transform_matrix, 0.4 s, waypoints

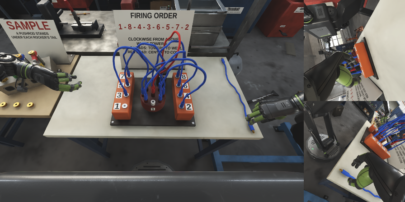R 316 -461 914, 3 0 -100, -1 100 0, 40, tips 15 19 124, 24 74 125, 6 75 125, -10 41 66, -21 39 59. L 473 340 1001, 55 -67 -50, 77 64 0, 40, tips 15 -19 125, 24 -74 125, 6 -74 126, -10 -40 66, -22 -40 59. Base. Head 0 57. Camera 92 0 1427, 54 0 -84, 0 -100 0
right matrix: -1.000 -0.010 0.026 0.316 -0.010 1.000 0.001 -0.461 -0.026 0.001 -1.000 0.914; gripper: 0.040; thumb: 0.015 0.019 0.124; index: 0.024 0.074 0.125; middle: 0.006 0.075 0.125; ring: -0.010 0.041 0.066; little: -0.021 0.039 0.059
left matrix: -0.318 0.770 0.553 0.473 0.382 0.638 -0.669 0.340 -0.868 -0.002 -0.497 1.001; gripper: 0.040; thumb: 0.015 -0.019 0.125; index: 0.024 -0.074 0.125; middle: 0.006 -0.074 0.126; ring: -0.010 -0.040 0.066; little: -0.022 -0.040 0.059
base: 0.000 0.000 0.000
head: 0.000 0.999

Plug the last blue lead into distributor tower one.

right matrix: -1.000 -0.009 0.022 0.315 -0.009 1.000 -0.005 -0.461 -0.022 -0.005 -1.000 0.911; gripper: 0.041; thumb: 0.014 0.020 0.124; index: 0.022 0.075 0.126; ring: -0.010 0.040 0.065
left matrix: -0.327 0.768 0.550 0.473 0.378 0.640 -0.669 0.340 -0.866 -0.011 -0.499 1.000; gripper: 0.041; index: 0.024 -0.075 0.125
base: -0.001 0.000 0.000
